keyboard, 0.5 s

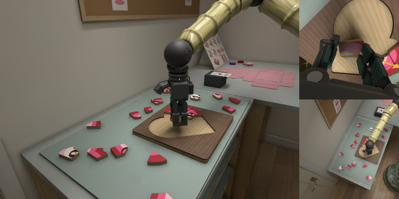R 93 333 594, 4 100 5, -2 -5 100, 51. Camera 417, -2 40 92, 100 4 0

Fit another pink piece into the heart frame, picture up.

> d3 f4 w73 i3 e25 j1 x10
